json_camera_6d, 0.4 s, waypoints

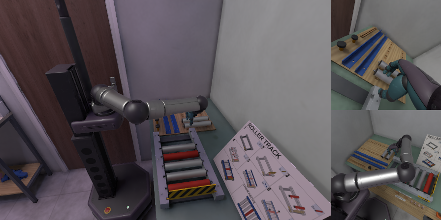R 159 72 1027, 1 82 57, -13 -56 82, 44, tips 15 17 124, 23 77 126, 6 77 125, -10 40 66, -22 39 59. Base. Camera 745, -3 -84 -55
{"arm": {"position": [0.159, 0.072, 1.027], "rotation": [-0.992, 0.083, -0.096, -0.126, -0.563, 0.817], "gripper": 0.044, "thumb": [0.015, 0.017, 0.124], "index": [0.023, 0.077, 0.126], "middle": [0.006, 0.077, 0.125], "ring": [-0.010, 0.040, 0.066], "little": [-0.022, 0.039, 0.059]}, "base": [0.000, 0.000, 0.000]}

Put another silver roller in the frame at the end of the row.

{"arm": {"position": [0.209, 0.022, 1.118], "rotation": [-0.993, 0.082, -0.086, -0.117, -0.570, 0.813], "gripper": 0.044, "thumb": [0.015, 0.017, 0.124], "index": [0.023, 0.077, 0.125], "middle": [0.006, 0.077, 0.125], "ring": [-0.010, 0.040, 0.065], "little": [-0.021, 0.039, 0.058]}, "base": [0.000, 0.000, 0.000]}
